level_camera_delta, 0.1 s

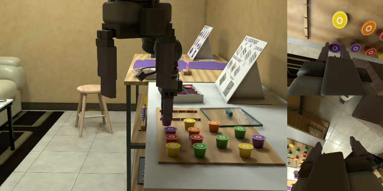R -9 111 520, 0 100 0, -80 0 -60, 94. L 77 328 1069, 0 100 0, 8 0 -100, 39. Base. Camera 389, 0 24 97, 100 -1 0

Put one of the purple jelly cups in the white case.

R500500500 L508470519500500500498 B500500500
